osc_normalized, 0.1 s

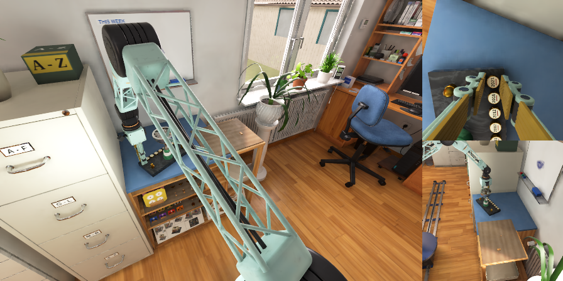R 943 95 54, 0 0 -100, 99 11 0, 30. Base. Camera 53 164 816, 66 -42 -62, -54 -84 0

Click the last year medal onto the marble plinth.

[0.000, 0.000, 0.000, 0.000, 0.000, 0.000, 0.58, 0.000, 0.000, 0.000]
